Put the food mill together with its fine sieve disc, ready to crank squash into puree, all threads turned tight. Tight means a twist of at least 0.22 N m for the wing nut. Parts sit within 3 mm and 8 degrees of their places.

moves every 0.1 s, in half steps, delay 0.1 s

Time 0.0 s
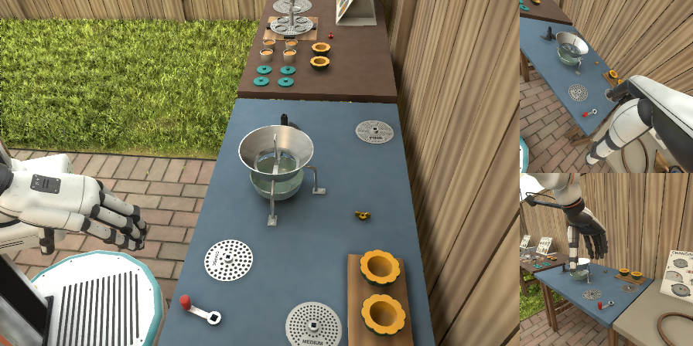C545 R416653363500600500597500524136t521485675i530648677m506649678r482650673l460647646e323570430

hold
B502502500
B508506500
B515511500
R502500504 B523516500
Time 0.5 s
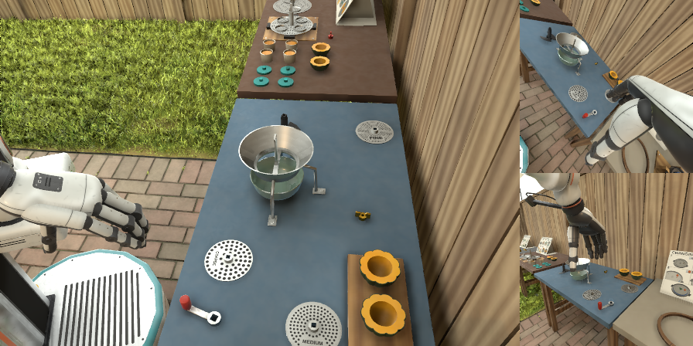C545 R417653365500600500597500524136t521484675i530648677m506649678r482650673l460647646e324570432

B530522500
B537527500
B542530500
B546533500
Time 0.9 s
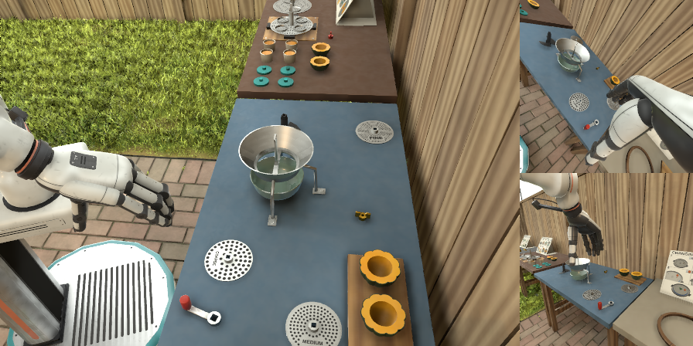C545 R428653378500600500597500524136t521484675i530648677m506649678r482650673l460647646e334570443

B550537500
B553539499
B556540499
B556540500
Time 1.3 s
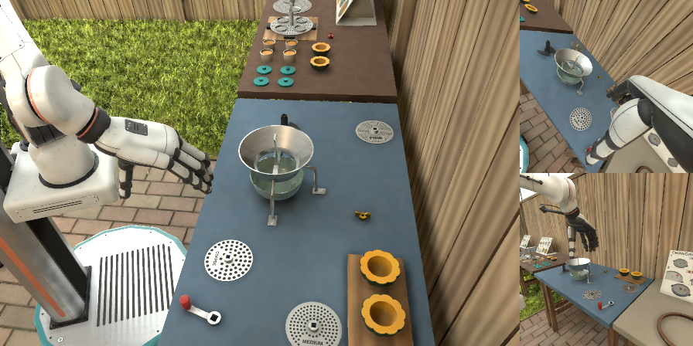C545 R446653399500600500597500523136t521484675i530648677m506649678r482650673l460647646e351570464

B555541500
B553539500
B551537500
B548535500
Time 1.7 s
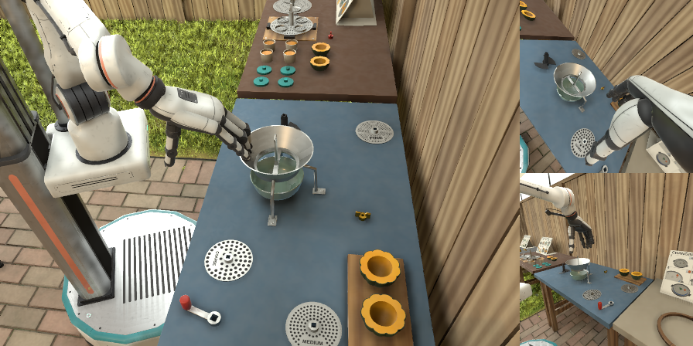C545 R465653422500600500597500523136t521484675i530648677m506649678r482650673l460647646e370570486

B543531500
B538527500
B532523500
B525519500
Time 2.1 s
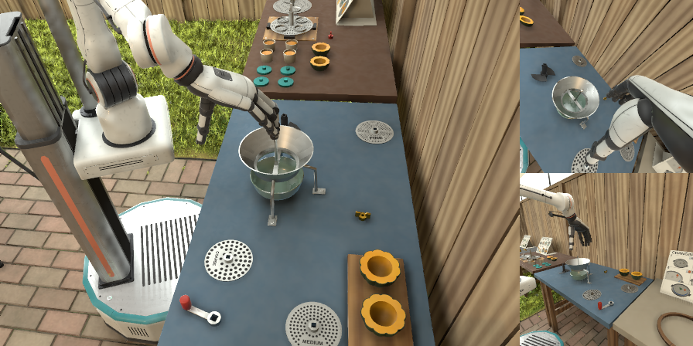C545 R480653439500600500597500523136t521484675i530648677m506649678r482650673l460647646e386570504

B517513500
B510507500
R498498498
hold
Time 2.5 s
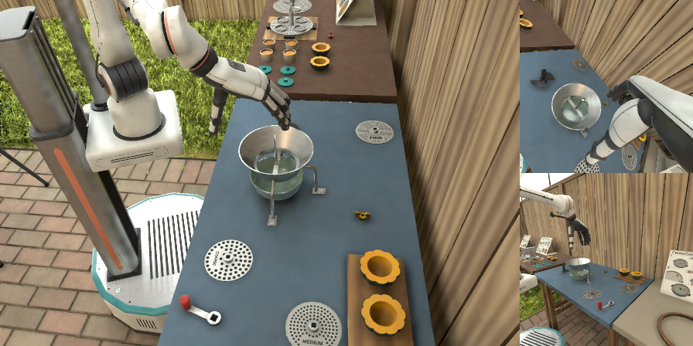C545 R485653445500600500597500523136t521484675i530648677m506649678r482650673l460647646e392570512

hold
hold
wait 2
Ri501500500r500493501l500499500
Ri502500500m501500500r500461498l502479508
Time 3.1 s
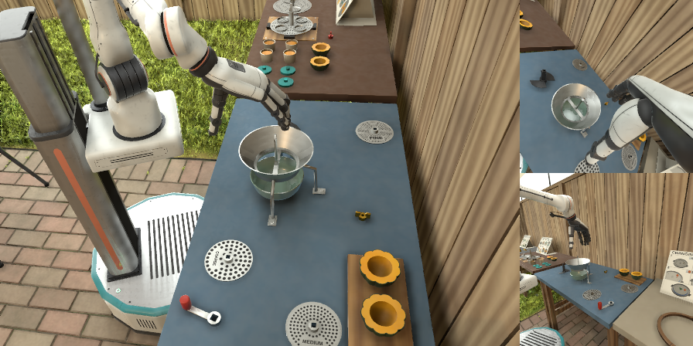C545 R485653445500600500597500523136t521484675i530648677m506649678r482650673l460647646e392570512

Ri503500500m503500500r502417467l507436502
Rr503420431l510413467
Rm502500500r503455428l507436435
Rr501490462l503477442
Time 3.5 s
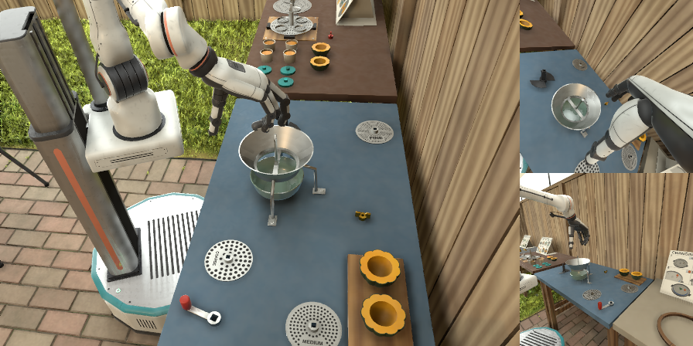C545 R485653445500600500597500523136t521484675i533648677m508649678r484566638l467579645e392570512

Ri501500500r501500492l500500471
Rr500500497l501500495
R506502506t500504501i500493501m500496500r500501494l501500497
R518508516500502500500t500510501i500487501m500490500r500501495
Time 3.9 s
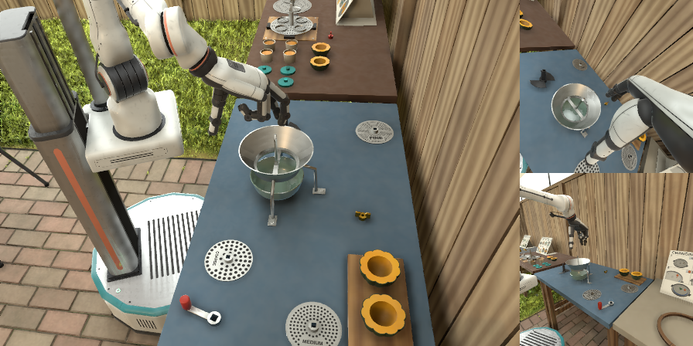C545 R485653445500600500597500523136t521484675i534648677m509649678r486556599l470555587e392570512

R535516529500504500500t500511501i500486500m500488500
R555522543500508500500t500513500i500489500m500488500
R567528555500510500500t500512500i500489500m500488500
R575532560498510498500t500512500i500487500m500488500
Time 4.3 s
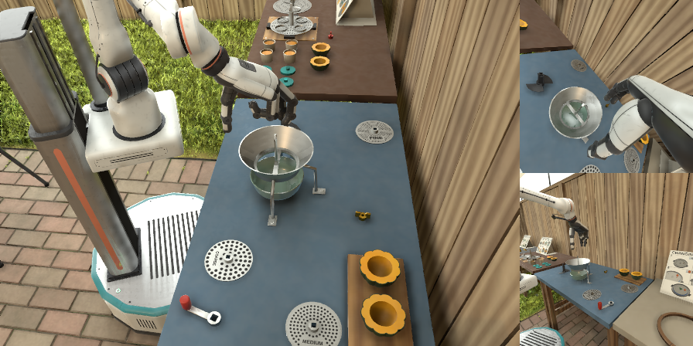C545 R492656451499600501598501520116t522497677i534632678m509636678r486557594l470555585e393570512

R577534562498508496500t500513500i500488500m500488500
R577536564500510496500t500512500i500488500m500488500
R579534564500510496500t500511500i500488500m500488500
R579534564500510496500t500510500i500488500m500488500
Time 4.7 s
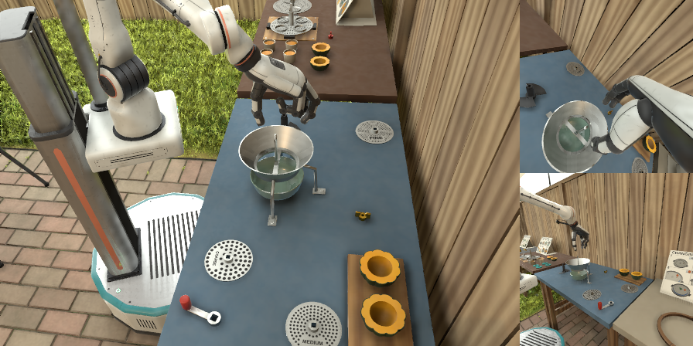C545 R509664464499600500599501513084t522513677i533616678m509621678r486557594l470555585e396570510

R579534564500510496500t500510500i500488500m500488500
R577534564500510496500t500510500i500488500m500488500
R577534564498510496500t500509500i500488500m500488500
R579534564498510496500t500509500i500495500m500488500
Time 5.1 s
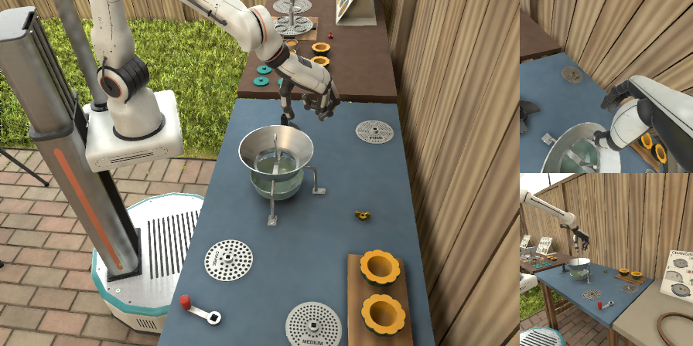C545 R525672478498600500600502505055t522526677i533600678m509605678r486557594l470555585e404571508

R579532562500510496500t500510500i500496500m500495500
R577532562500510496500t500501500
R577534564500510496500t500508498i500494498m500495498r500500498l500501498
R577534564500510496500t500502500i500499500m500498500r500500499l500500499
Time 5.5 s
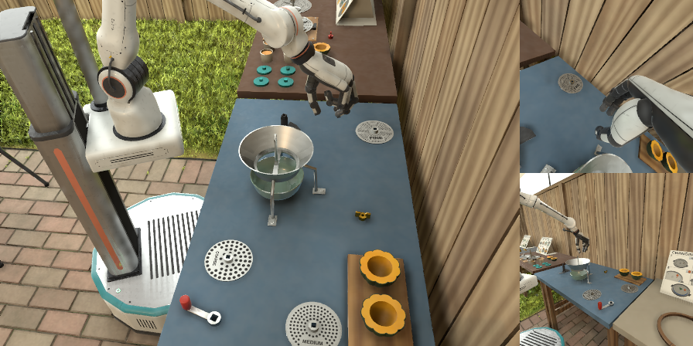C545 R542679492498600500600502497037t522536677i533593678m509595678r486557594l470555585e417574508

R579534564500510496500t500506499i500498499m500498499
R577534562500510496500t501515497i499494499m500494498r500501497l500500497
R577534562500510496500t500501501i500502501m500500501r500500501l500500501
R577538560500510496500t500503500i500499500m500498500r500500499l501500500
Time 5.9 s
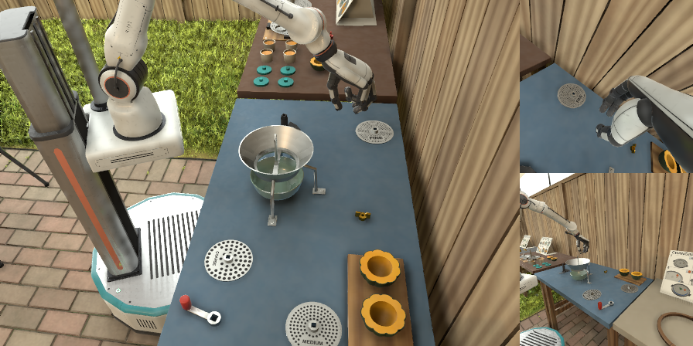C545 R559687506498600500599502490025t522543675i533589677m509591676r486557592l470556583e432580511

R573544559500510496500t499492502i501505501m500504502r500500502l501500502
R569554555500510496500
R565564549500512496500l500500501
R557574543500512496500
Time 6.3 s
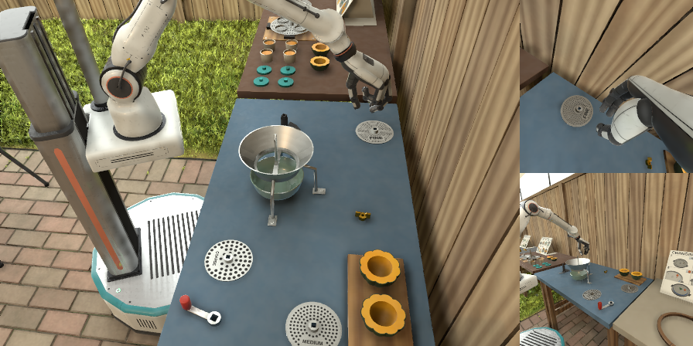C545 R575697519498600500598502482029t521541676i534592678m509592678r486557593l470556584e448590516

R547580537498510496500
R537578527498510496500
R528568519500508496500
R518548512500504496500
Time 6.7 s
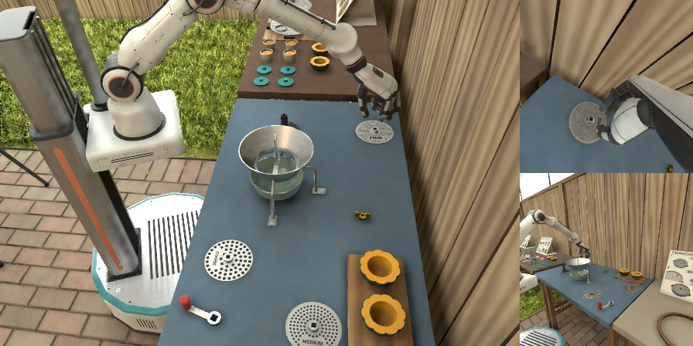C545 R585714528498600500597502474031t521540677i534592678m509593678r486557594l470555585e461604521

R510528506500504496500
R504510500
R500502498
hold
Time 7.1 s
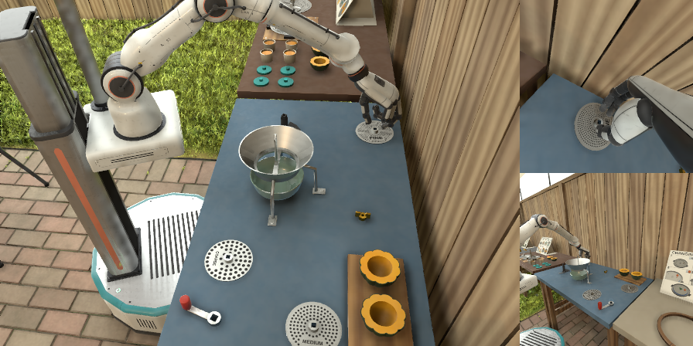C545 R588722530500600500596500471031t521540677i534592678m509593678r486557594l470555585e464609522

hold
hold
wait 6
R496498500
R496496500
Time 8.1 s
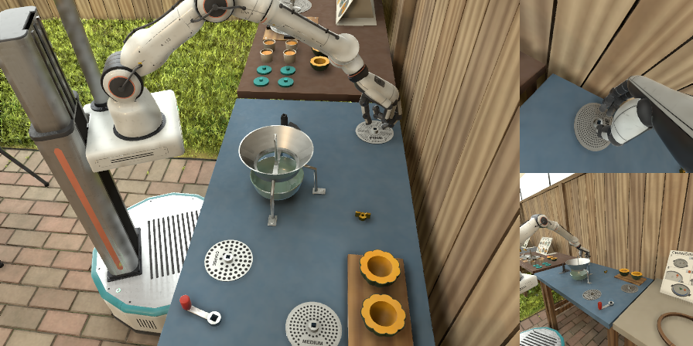C545 R588722530500600500596500471031t521540677i534592678m509593678r486557594l470555585e464609522

hold
hold
hold
R498516498
R498530498t500503500i500497500m500497500
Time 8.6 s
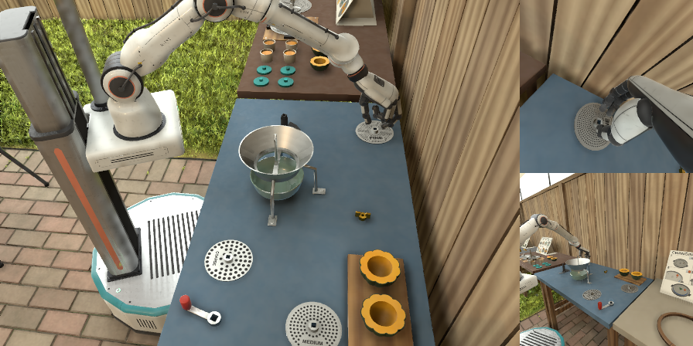C545 R588721530500600500596500471031t521540677i534592678m509593678r486557594l470555585e464609522

R498534498t500506500i500495500m500494500
R498522498
R498510498t500505500i500495500m500494500
Rt500499500i500495500m500494500
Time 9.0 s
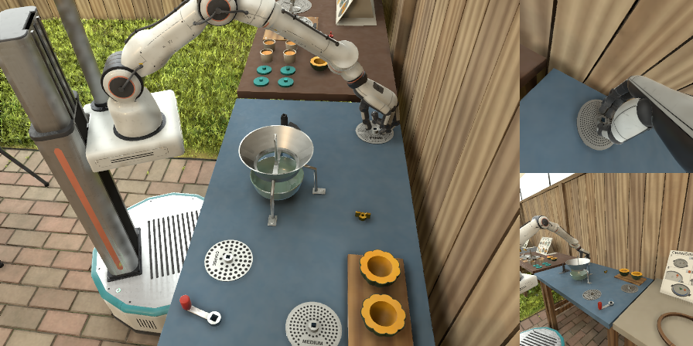C545 R588728530500600500596500471022t521545677i534588678m509588678r486557594l470555585e466611523

Rt500498500i500495500m500494500
R498500500i500495500m500499499
Ri500495500
Rt500504499i499499499m500497499
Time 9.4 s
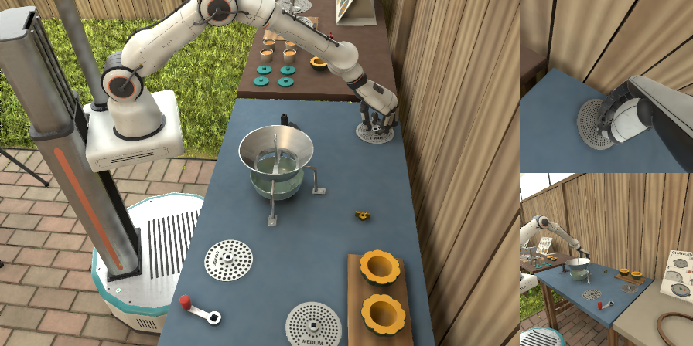C545 R588728529500600500596500471018t521544677i534583678m509583678r486557594l470555585e466612522

Rt501513497i498496498m500493498r500500497l500500497
Rt502520495i498493497m500490497r500500496l501500496
Rt502520494i498491497m500490496r500500496l501501496
Rt502520494m499490496r500500496l501501496
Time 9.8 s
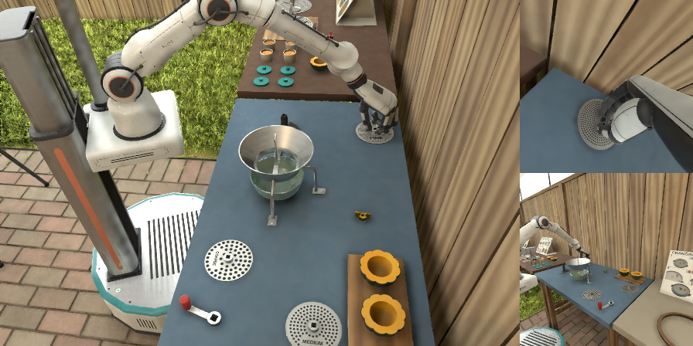C545 R588728530500600500596500471015t521546676i533582678m509582678r486557591l470556582e466612523

Ri498491497m499489495r500500496l501501496
Rr500501496
R498496500r500501496l500501497
R498480500500506500500
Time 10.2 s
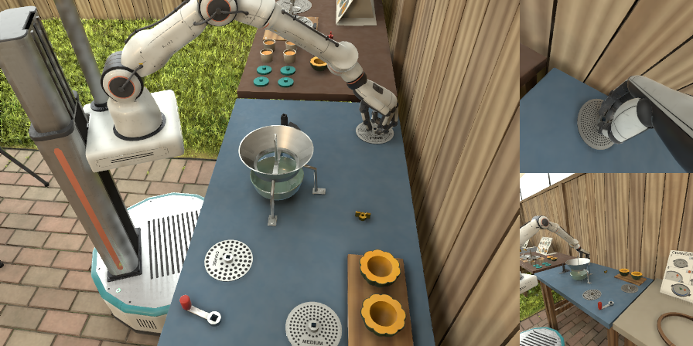C545 R588728530500600500596500471014t521546676i533582678m509581678r486557586l470557577e466612523

R498460498500514500500r499501496l500501497
R496436496500522500500
R488422492500528500500r499501497l500501498
R476418484500532500500
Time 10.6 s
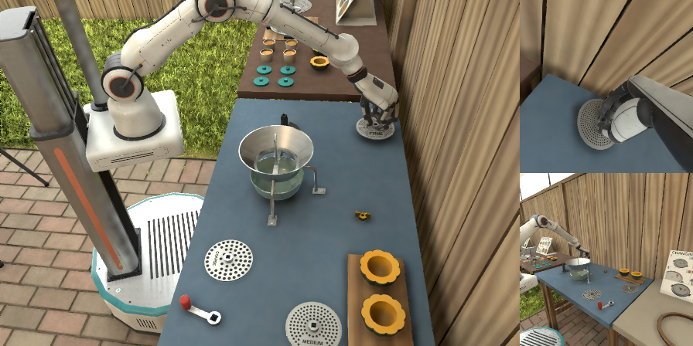C545 R588721529500600501593500462014t521546676i533582678m509581678r486558582l470558574e464609523

R464422477498536500500r500502498l500501499
R449434465498536502500
R439442457498536502500
R429450451500536502500
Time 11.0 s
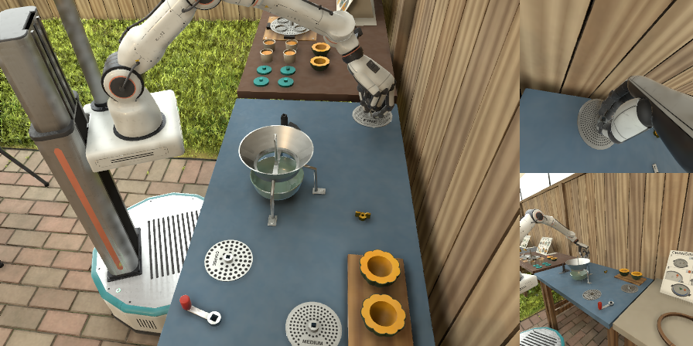C545 R581705524501600501580499440014t521546676i533582678m509581678r486560580l469559573e457599524

R425452450500534502500
R423454446498536504500
R421454446498536504500
R423456448498536504500
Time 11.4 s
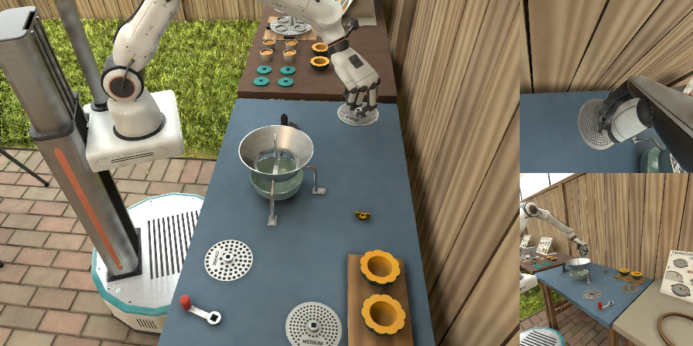C545 R565695513502600501561500421014t521546676i533582678m509581678r486560580l469559572e446589521

R421456448500536504500
R421456446500536504500
R423454446498536504500
R423456448498536504500
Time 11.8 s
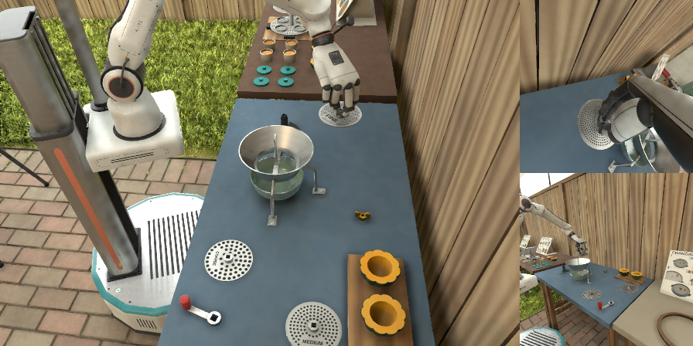C545 R549686501502600501538500407014t521546676i533582678m509581678r486560580l469559572e436582518

R423456448500536504500
R421456446500536504500
R421454446500536502500
R423456448498536502500
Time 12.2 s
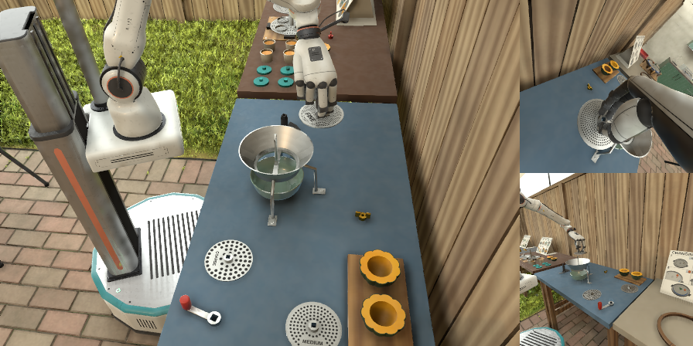C545 R533677489501600501512501401014t521546676i533582678m509581678r486560580l469559572e426577515

R423460448498536504500
R421472446500536504500
R421484446500536504500
R427498451500534504500
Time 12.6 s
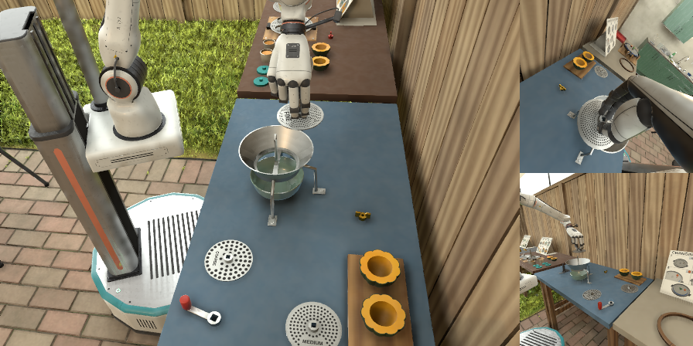C545 R517669477502600501485501401014t521546676i533582678m509581678r486560580l469559572e417573513

R435508457498528504500
R451512467498522502500t501519494i499492497r499501499
R468510479500516502500
R484504490
